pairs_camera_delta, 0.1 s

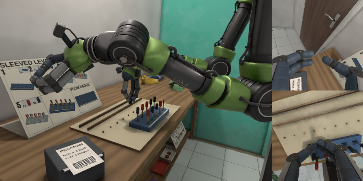R -28 34 815, -5 96 27, 59 -19 79, 1, tips 0 -9 145, 12 7 146, -12 11 147. L -233 -23 431, -86 51 -6, -38 -55 74, 20, tips 0 19 130, 12 -18 131, -12 -18 130. Base. Camera 364, 4 -96 -27

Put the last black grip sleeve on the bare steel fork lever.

R: position x=+61 y=-39 z=+29 rotation rx=+0.2 ry=+0.1 rz=-0.5 grip=-1 thumb thumb_x=+0 thumb_y=+5 thumb_z=-2 index index_x=+0 index_y=-2 index_z=-1 middle middle_x=+0 middle_y=-6 middle_z=-2 | L: position x=+0 y=+0 z=+0 grip=+1 thumb thumb_x=+0 thumb_y=+0 thumb_z=+0 index index_x=+0 index_y=+0 index_z=+0 middle middle_x=+0 middle_y=+0 middle_z=+0 | base forward=+0 left=+0 turn_left=+0.0
